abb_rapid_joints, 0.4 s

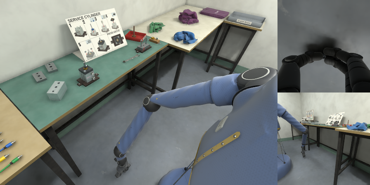R joints 53 5 -126 59 -39 -16 -109, 582 18 9, 1 0 -100, -20 -98 0, 1, tips 0 -14 157, 15 8 158, -15 12 160. Torso joints 444. Base. Camera 276 383 1420, 34 -64 -69, -87 -50 4
MoveAbsJ [52.8,5.0,-125.7,59.2,-39.4,-15.7,-109.0], vmax, fine, tool0;
g_MoveTo 1.3;
Set_thumb [0.0,-13.6,156.9];
Set_index [15.2,8.2,158.5];
Set_middle [-15.2,12.3,159.7];
Set_torso [444.3];
Set_base [0.0,0.0,0.0];

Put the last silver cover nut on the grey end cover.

MoveAbsJ [54.3,6.0,-125.2,62.6,-40.6,-16.8,-107.7], vmax, fine, tool0;
g_MoveTo 0.0;
Set_thumb [0.0,-12.4,156.8];
Set_index [15.2,6.9,158.6];
Set_middle [-15.2,8.9,158.3];
Set_base [-0.1,0.1,0.0];
